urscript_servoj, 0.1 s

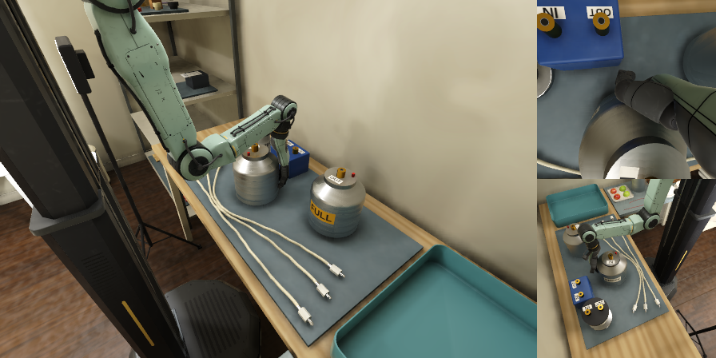R joints -9 5 100 7 -111 52, 440 128 126, -55 47 -69, 53 -45 -72, 30, tips 67 107 85, 29 147 138, 5 163 138, -18 153 134. Torso joints 790. Base. Camera 36 -621 712, 39 69 -61, 86 -51 -2
servoj([-0.1500, 0.0826, 1.7501, 0.1305, -1.9301, 0.8997])
rq_move(190)
set_thumb([0.067, 0.107, 0.085])
set_index([0.029, 0.147, 0.138])
set_middle([0.005, 0.163, 0.138])
set_ring([-0.018, 0.153, 0.134])
set_torso([0.790])
set_base([0.000, 0.000, 0.0000])

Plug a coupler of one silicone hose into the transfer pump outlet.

servoj([-0.1932, 0.0249, 1.8087, 0.1700, -1.9240, 1.0857])
rq_move(194)
set_index([0.026, 0.148, 0.137])
set_middle([0.005, 0.163, 0.139])
set_ring([-0.015, 0.138, 0.142])
set_base([0.000, 0.000, 0.0004])
